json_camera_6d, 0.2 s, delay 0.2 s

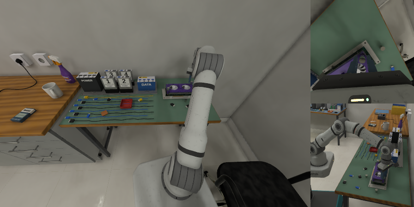R 302 -180 858, 0 69 73, 88 35 -33, 26. Camera 590, 0 -69 -72
{"arm": {"position": [0.302, -0.180, 0.858], "rotation": [0.477, -0.638, 0.604, 0.879, 0.346, -0.328], "gripper": 0.026}}

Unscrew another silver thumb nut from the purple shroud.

{"arm": {"position": [0.302, -0.179, 0.857], "rotation": [0.911, -0.300, 0.282, 0.411, 0.661, -0.628], "gripper": 0.026}}
